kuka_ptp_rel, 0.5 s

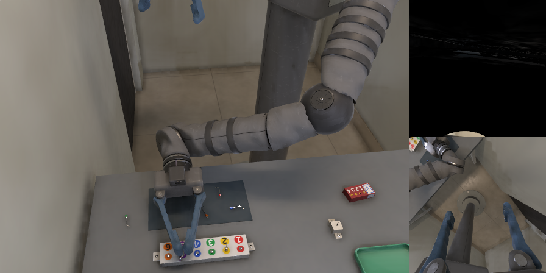R joints 115 19 -97 108 -98 101 -152, 416 0 313, 0 0 -100, 45 -89 0, 124. L joints 51 25 -87 72 35 -137 -15, 642 356 51, 51 85 -11, -85 52 5, 0. Camera 806 644 639, -44 -58 -69, -80 60 0

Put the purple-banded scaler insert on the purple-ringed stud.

L: PTP_REL {A1 -1.09, A2 -0.64, A3 1.53, A4 1.04, A5 0.26, A6 -2.93, A7 0.08}
